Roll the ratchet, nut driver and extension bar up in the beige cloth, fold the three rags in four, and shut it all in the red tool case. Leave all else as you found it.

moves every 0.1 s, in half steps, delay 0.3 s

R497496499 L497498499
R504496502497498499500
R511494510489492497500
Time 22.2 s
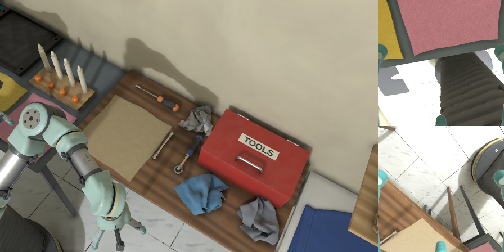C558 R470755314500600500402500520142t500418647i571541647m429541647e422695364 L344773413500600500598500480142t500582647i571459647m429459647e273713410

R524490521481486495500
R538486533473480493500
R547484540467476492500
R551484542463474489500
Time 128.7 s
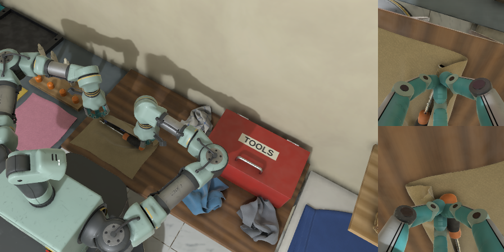C558 R487794404501600500403501475000t500498645i498508644m488506643e541738360 L434793434500600500474500597000t500506646i502492646m493495641e365738445

R499498494
hold
hold
hold
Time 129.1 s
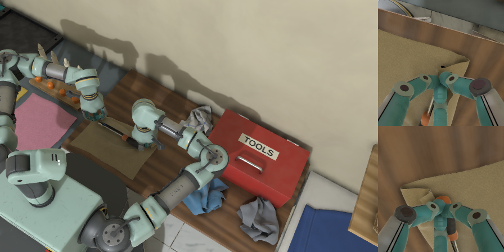C558 R486794402500600500403500475000t500498645i498508644m488506643e542738360 L433794433500600500474500597000t500506646i502492646m493495641e365738445

hold
hold
Rm523488484
hold
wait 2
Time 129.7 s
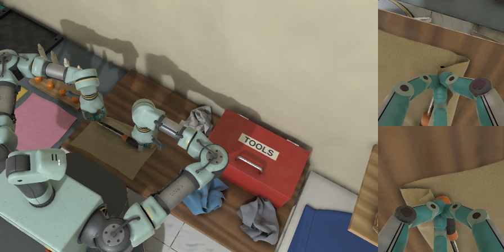C558 R486794402500600500403500475000t500498645i498508644m487506643e542738360 L433794433499600500474500597000t500506646i502492646m493495641e365738445

hold
hold
hold
hold
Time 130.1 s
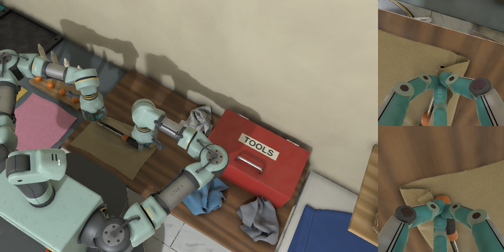C558 R486794402500600500403500475000t500498645i498508644m487505643e542738360 L433794433500600500474500597000t500507646i502492646m493495641e365738445

hold
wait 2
Rt500520486m520494487
hold
hold
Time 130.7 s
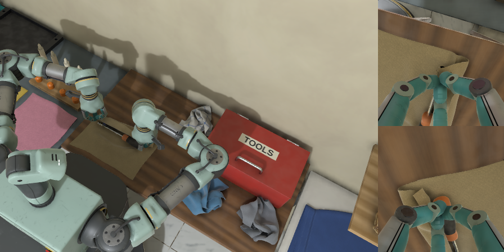C558 R486794402500600500403500475000t500500644i495509643m490500641e542738360 L433794433499600500474500597000t500506646i502492646m493495641e365738445

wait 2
Rt500517488i485479482m519496489
Rt500511493i493483490m511500495
Rt500505497i500487496m503505500
Rt500499501i509492502m495509504
R498498497t500499500 L500498496
R497500495 L499500494
R495502491i504494500 L496502489
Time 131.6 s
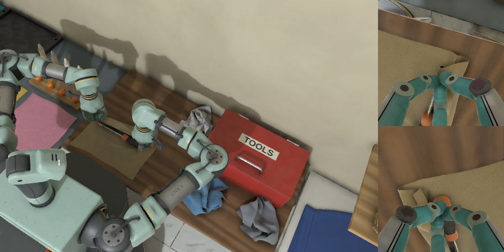C558 R486794402500600500403500475000t500498645i497509644m487502643e542738360 L433794433499600500474500597000t500506646i502492646m493495641e365738445

R495504487t500499500i506496502m500501501 L494506485
R493508483 L490508483
R491510480m501500501 L489512481
R489514481m502499501 L489514481
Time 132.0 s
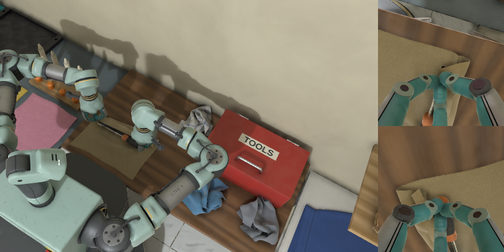C558 R485795401500600500403500475004t500494646i500507644m484508645e542738360 L433795431499600500474500597000t500506646i502492646m493495641e364739445

R490516483i503498501m503499500 L492516482
R492520486m504498500 L493518483
R493520488i505499501m504498500 L492520486
R496520489m504498500 L493520488
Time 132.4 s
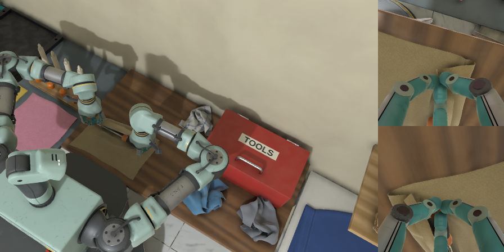C558 R484798398501600500403501475004t500492647i503505646m486508647e542740360 L431797429500600500474500597000t500506646i502492646m493495641e363741445

R497518490t500500499m504498500 L493520488
R499514494m504498500 L495514491
R497510495i502500500m504498500 L496510493
Rt500499500i501500500m504497500
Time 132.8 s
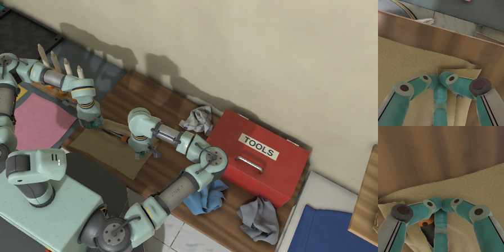C558 R483801397500600500403501475002t500493647i507505647m490506647e542743360 L430801427500600500474500597000t500506646i502492646m493495641e363743445

Rt500501499i499498498m503498498
Rt500510494i486491491m514492491
Rt500519488i476486482m523487481
Rt500516490i480489485m520489484
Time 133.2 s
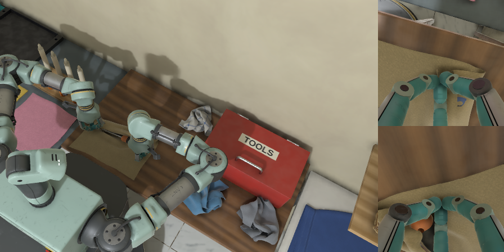C558 R482803396500600500403500475001t500491647i508505646m493504647e542744360 L430803426500600500474500597000t500506646i502492646m493495641e362744445

Rt500509495i489493493m512494492
Rt500502499i497498498m503499498
Rt500501500i499499500m501500499
Rt500501499i499499499m502500499 L501500497
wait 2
Rt500502499
hold
Ri498498499m503499499
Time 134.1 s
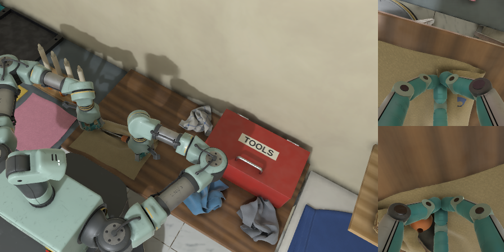C558 R482803396500600500403500475000t500492646i507504646m493504646e542744360 L430803426499600500474500597000t500507646i502492646m493495641e362745445

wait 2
Rt500501500i499499499m502500499 Lt500480487i477518479m514509490
Rt500494500i505502500m496503500 Lt500494494i491509491m504504498
Rt500487501i511506501m489507501 Lt500510499i510498499m492497504
Rt500485501i513507501m487508501 Lt500516501i517494501m487494506
Rt500490501i509506501 Lt500516501i519493502m486491506
Rt500496500m495503500 Lt500509501i512496502m492495503
Lt500502500
Rm499500500 Li501501500m498499500
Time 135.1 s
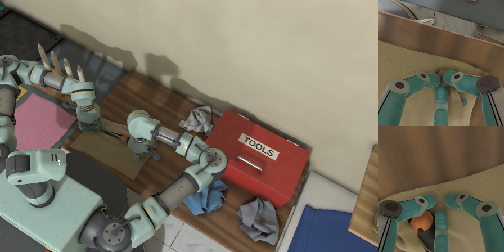C558 R482803396500600500403500475025t500478647i518509646m483510647e542744360 L430803426499600500474500597018t500519646i512490646m485492645e362745445

hold
Rt500501500m500499500
hold
hold
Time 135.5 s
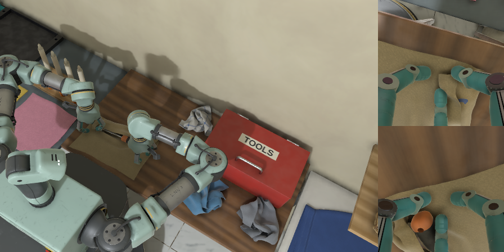C558 R482803396500600500403500475031t500476647i520511647m480512647e542744360 L430803426499600500474500597031t500524646i520488647m480488647e362745445

R501494497 L498494497m499501501
R502490496 L498490497
R501482495 L496482498m500501500
R502474492 L495474496m501501500
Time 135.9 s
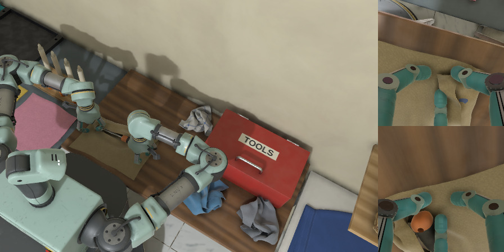C558 R482803396500600500403500475030t500477647i520511647m480511647e542744360 L430803426499600500474500597032t500524646i520488647m479487646e362745445

R503468489 L494466497
R505462488 L492460495
R505460488 L492458498
R503458489 L491456496
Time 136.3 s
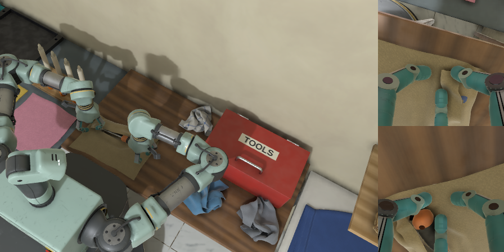C558 R483800396500600500403500475030t500477647i520511647m480511647e542741359 L429800426499600500474500597031t500524646i520488647m479488647e362742445

R503462489 L492460495
R504466491 L494466497
R502476492 L495474496
R501482495 L496482498
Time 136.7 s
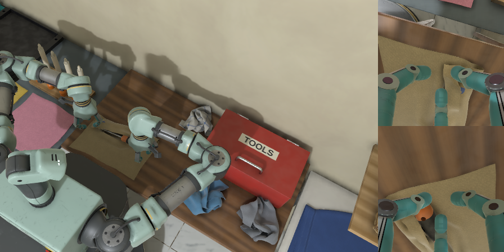C558 R483794394500600500403501475030t500477647i520511647m480511647e543735358 L428793426500600500474500597031t500524646i520488647m480489647e360738444

L499488498
R501494497
hold
hold
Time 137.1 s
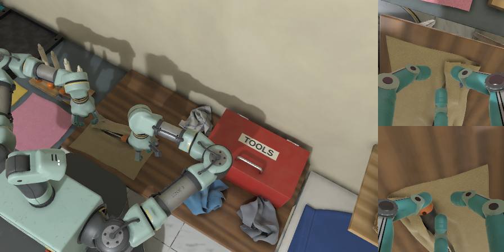C558 R484790393500600500403500475030t500477647i520511647m480511647e543732357 L427789425500600500474500597031t500524646i520488647m480489647e360736444

hold
R498498501500496500500t500491500i507504500m493504500
R498496504498492501500t500483500i514509500m485508500e499516505
R493494511498486504500i513508500m486508500e494518510
R491494517496482505500t500491500
R488492523494476506500
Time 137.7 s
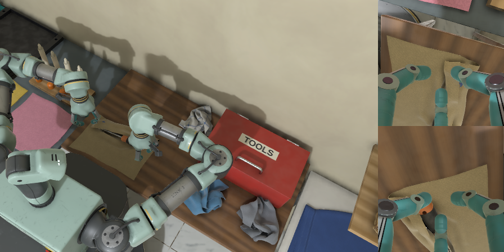C558 R484789393500600500403500474038t500473647i523513647m477513647e543732357 L427789426499600500474500597031t500524646i520488647m480489647e360736444

R489490528494472506500
R486490531494470506500
R486490531494468506500
R485490530492468507500
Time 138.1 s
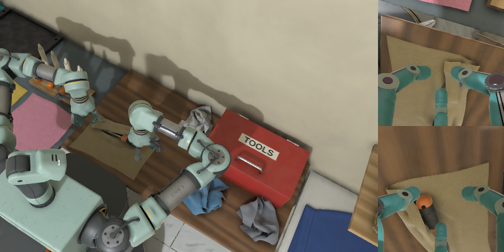C558 R482789396498600497407497463063t500460647i534520647m466520647e541734360 L427789426499600500474500597031t500524646i520488647m480489647e360736444

R485490530493468509500
R485490530493470509500
R486490531495470508500
R486490531494468506500
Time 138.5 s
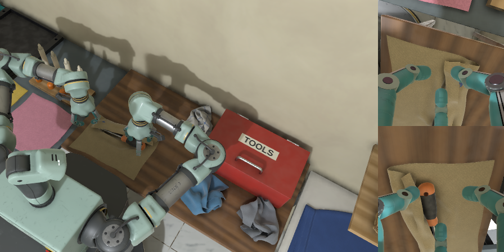C558 R480787402495600492416491446064t500460647i534520647m465520647e537736364 L427789426499600500474500597031t500524646i520488647m480489647e360736444

R486490531494468506500
R485492530494468506500
R484494528493470509500
R484500524492470510500
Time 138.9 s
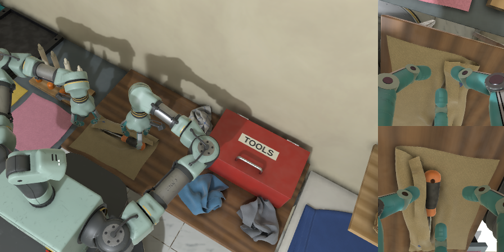C558 R477786408493599487428485432064t500460647i534520647m465520647e532737369 L427789426499600500474500597031t500524646i520488647m480489647e360736444

R482508520492472510500
R480516517490472511500
R478522513488474512500
R477524509488476512500
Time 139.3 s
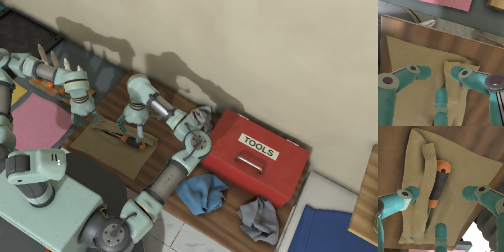C558 R474785413491598480443478421064t500460647i534520647m465520647e527739374 L427789426499600500474500597031t500524646i520488647m480489647e360736444

R481522507490480511500
R485516502493486509500
R491510501497490506500
hold
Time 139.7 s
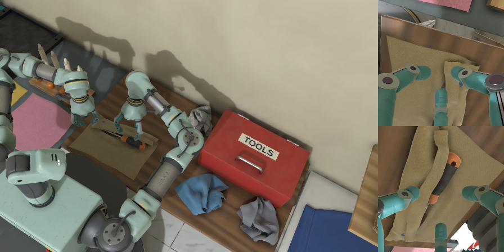C558 R470789415488595472457469415064t500460647i534520647m465520647e521743378 L427789426499600500474500597031t500524646i520488647m480489647e360736444

R499500498
R499498498500500500500
hold
hold
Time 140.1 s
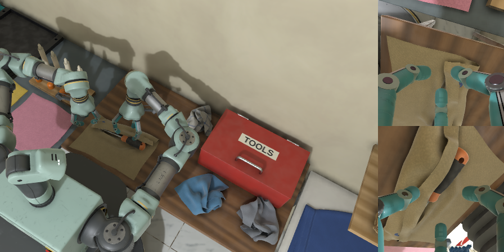C558 R469792416486594469464466413064t500460647i534520647m465520647e520745379 L427789426499600500474500597031t500524646i520488647m480489647e360736444

R501500497
R502502496
R502508496
R502512496e497520502
